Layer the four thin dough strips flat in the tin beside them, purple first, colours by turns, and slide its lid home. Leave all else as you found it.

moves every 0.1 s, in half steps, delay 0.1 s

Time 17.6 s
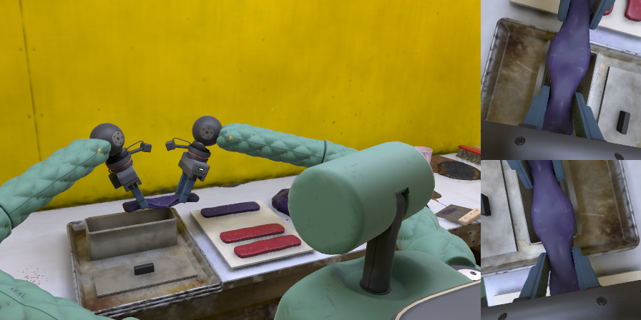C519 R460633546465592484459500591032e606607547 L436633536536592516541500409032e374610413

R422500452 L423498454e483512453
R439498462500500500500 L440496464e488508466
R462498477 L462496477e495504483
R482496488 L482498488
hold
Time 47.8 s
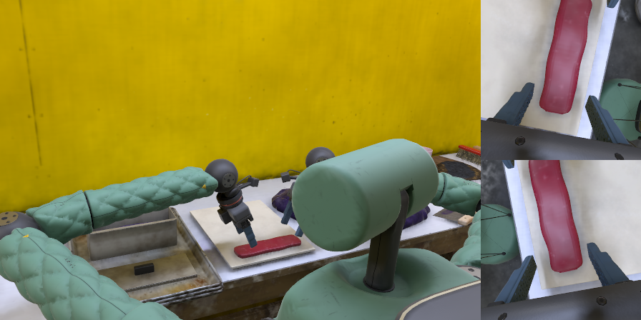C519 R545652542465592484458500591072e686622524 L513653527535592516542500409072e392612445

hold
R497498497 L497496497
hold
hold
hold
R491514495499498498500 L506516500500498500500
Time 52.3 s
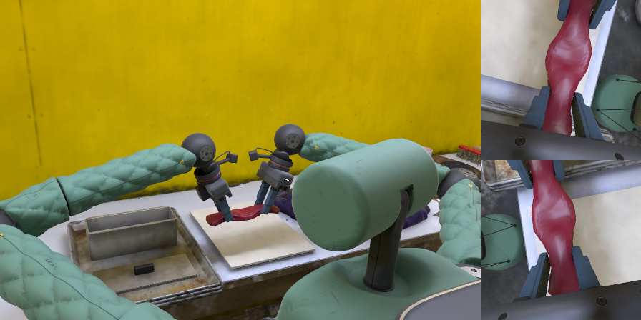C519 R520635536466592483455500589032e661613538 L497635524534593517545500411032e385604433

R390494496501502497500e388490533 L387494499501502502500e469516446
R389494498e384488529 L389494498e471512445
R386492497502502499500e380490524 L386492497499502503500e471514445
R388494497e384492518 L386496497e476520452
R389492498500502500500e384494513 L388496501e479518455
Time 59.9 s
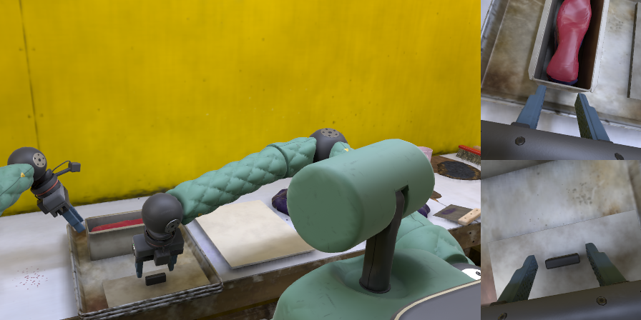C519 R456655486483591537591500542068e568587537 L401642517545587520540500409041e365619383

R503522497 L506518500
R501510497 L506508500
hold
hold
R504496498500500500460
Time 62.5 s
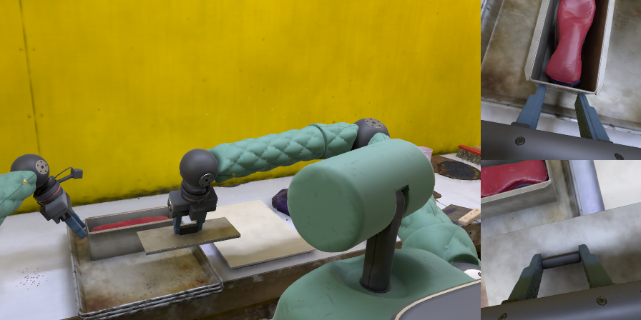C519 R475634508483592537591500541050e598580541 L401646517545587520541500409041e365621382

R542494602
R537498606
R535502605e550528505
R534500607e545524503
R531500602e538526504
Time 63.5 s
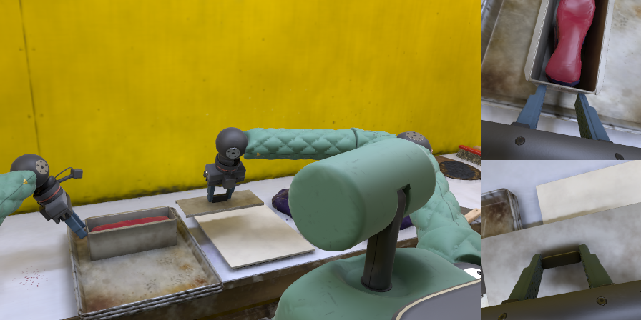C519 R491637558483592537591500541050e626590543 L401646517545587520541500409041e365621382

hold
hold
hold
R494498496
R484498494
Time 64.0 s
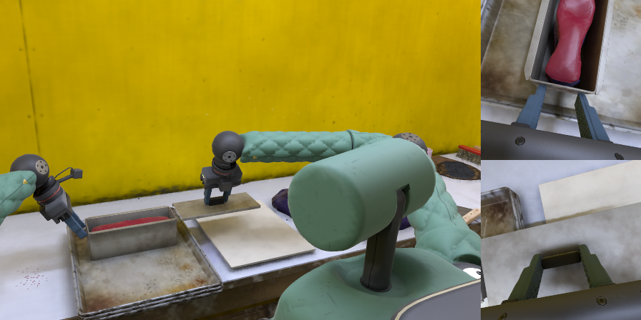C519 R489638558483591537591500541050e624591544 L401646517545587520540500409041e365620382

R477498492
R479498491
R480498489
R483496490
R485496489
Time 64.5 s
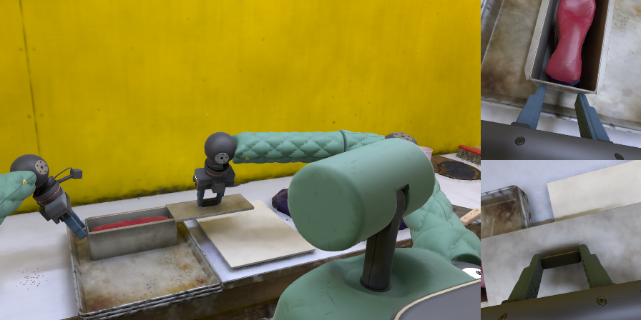C519 R483639556484591537591500541050e619591544 L401646517546587520541500409041e365621382

R485496491
hold
R493498494
hold
hold
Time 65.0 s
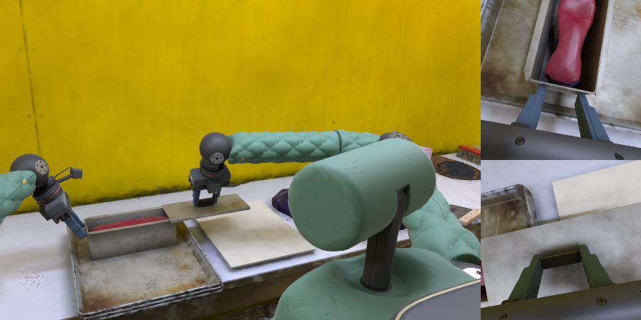C519 R481639555484591537591499541050e616590544 L401646517545587520541500409041e365620382

R479496487
R456496477e446500501
R434498467e424498499
R421498461e412502497
R416498459e407504495
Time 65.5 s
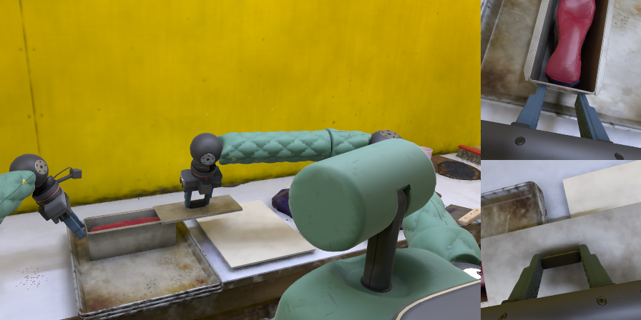C519 R473639551484591537591499541050e607589544 L401646517545587520541500409041e365621382

R416498459e406504491
R416496459
R415496457
R413498458
R416498459
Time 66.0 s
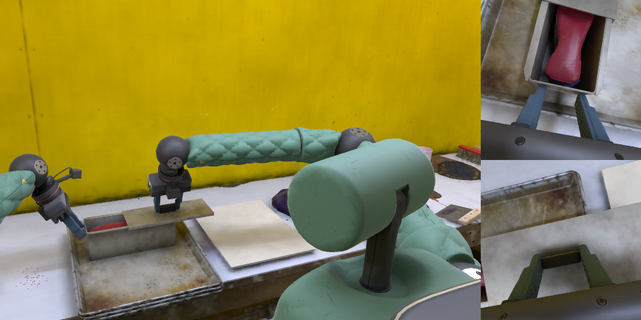C519 R452639542484592537591499541050e586587541 L400646517545587520541500409041e365620382

R426496463
R438496470
R453496476
R468496481
R476496484
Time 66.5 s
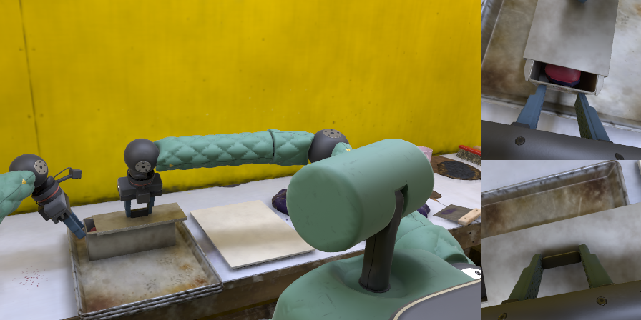C519 R434639534484592537591499541050e568588537 L400646517545587520541500409041e365620382

R477496486
R479496487501500502500
R482496488
hold
R495496493
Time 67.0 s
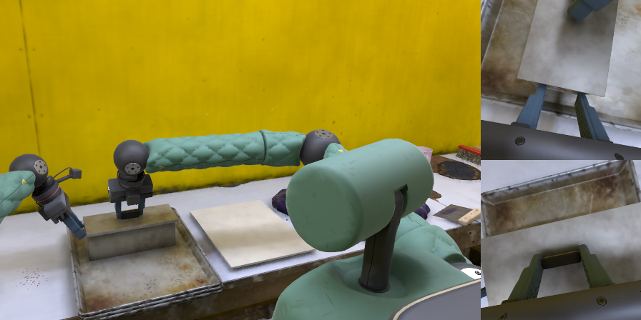C519 R429639532484591537591499541050e563588535 L400646517545587520541500409041e365620382

hold
hold
R496498495499500503526
hold
hold
R504498498500500500500
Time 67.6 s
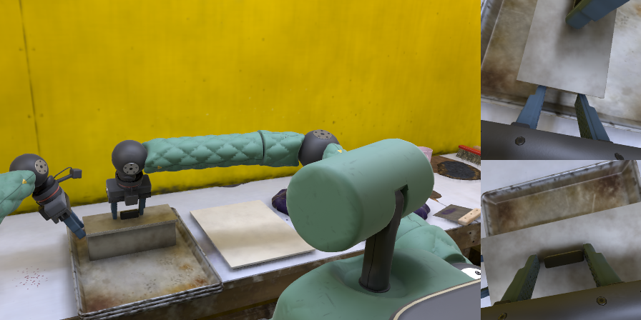C519 R428639531483591537591500541073e562588535 L401646517545587520541500409041e365620382

R507488497 L501488497
R508470492 L491474493
R517450484 L482454482500498500518
R530436473 L479436465499498503500e499478487
R545430462e523466497 L486424452498500505500
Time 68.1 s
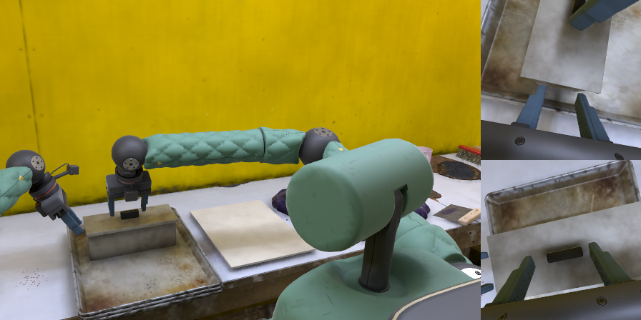C519 R429634530484591537591500541076e563585534 L399642516545587520541500409041e365619381

R560434456 L498420442496500506500
R567440457 L503420440496500506500
R564450461 L504428442497500508500
R553456467 L504438453
R538468476 L504454464497500503500
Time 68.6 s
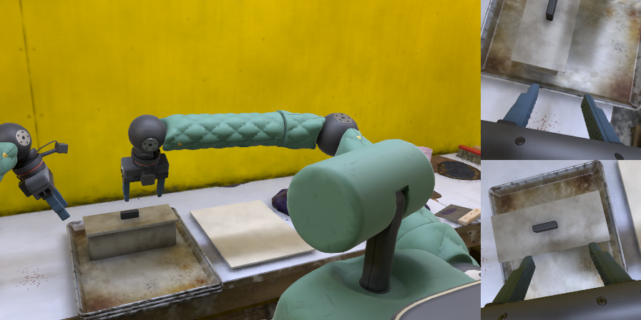C519 R444618519483591538591500541076e574575535 L397622501540590518541500409059e364612372

R524480484 L503474477
L502488490
hold
hold
hold
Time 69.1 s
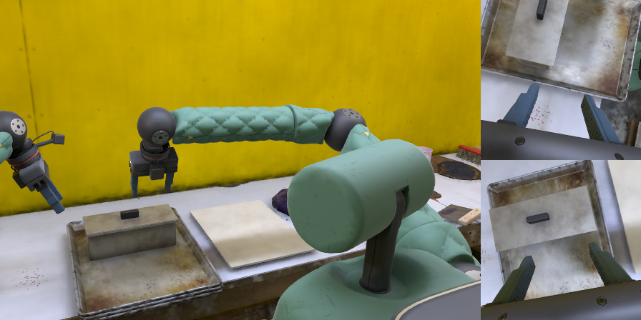C519 R449614516483591537591500541076e578573535 L397616496539590517541500409059e364610369

L504494498501500502500
R504496498
hold
hold
hold
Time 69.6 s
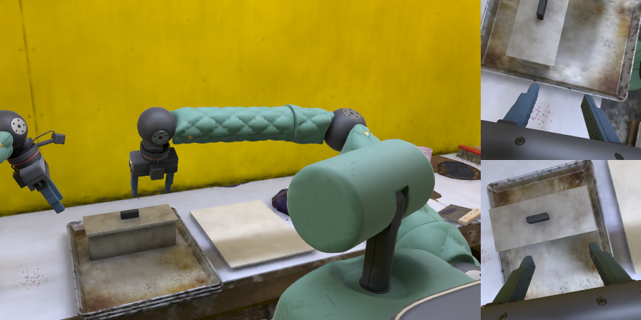C519 R449614516484591537591500541076e578573535 L397616496538591518541500409059e364610369

hold
hold
hold
hold
hold
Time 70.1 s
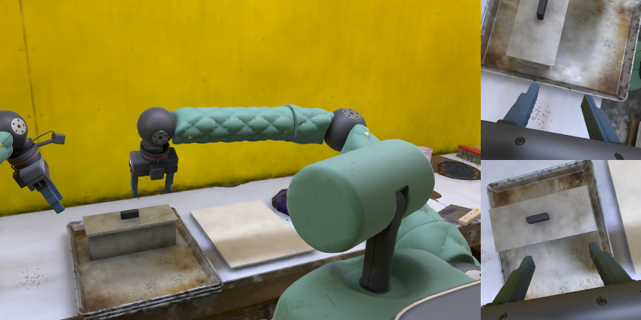C519 R449614516484591537591500541076e578573535 L397616496538591518541500409059e364610369

hold
hold
hold
hold
hold
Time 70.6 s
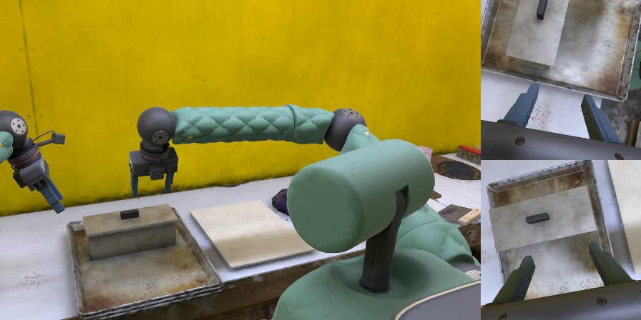C519 R449614516484591537591500541076e578573535 L397616496538591518541500409059e364610369

done
